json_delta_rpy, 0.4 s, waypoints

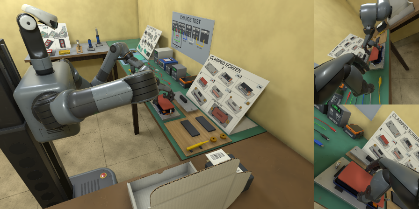R 578 38 853, 2 -1 -100, 100 1 2, 65, tips 17 7 124, 27 88 125, 6 88 125, -14 42 56. L 502 251 920, 18 -13 -97, -57 80 -21, 40, tips 17 -18 123, 26 -75 125, 6 -75 124, -13 -41 67. Base. Camera 228 -766 1398, 30 78 -55, 93 -36 0

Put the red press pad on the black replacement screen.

{"right": {"position": {"x": 0.0, "y": 0.0, "z": -10.0}, "rotation": {"roll": 0.1, "pitch": -0.1, "yaw": -0.1}, "grip": 0.53, "thumb": {"thumb_x": 1.2, "thumb_y": 10.6, "thumb_z": -0.4}, "index": {"index_x": 0.0, "index_y": -5.1, "index_z": 0.1}, "middle": {"middle_x": 0.0, "middle_y": -4.6, "middle_z": -1.0}, "ring": {"ring_x": 0.1, "ring_y": 0.0, "ring_z": -0.1}}, "left": {"position": {"x": -1.0, "y": 0.1, "z": 1.0}, "grip": 0.43, "thumb": {"thumb_x": 0.1, "thumb_y": -0.4, "thumb_z": -0.1}, "index": {"index_x": -0.1, "index_y": -0.3, "index_z": -0.2}, "middle": {"middle_x": 0.0, "middle_y": 0.1, "middle_z": 0.0}, "ring": {"ring_x": 0.2, "ring_y": 0.5, "ring_z": 0.6}}}
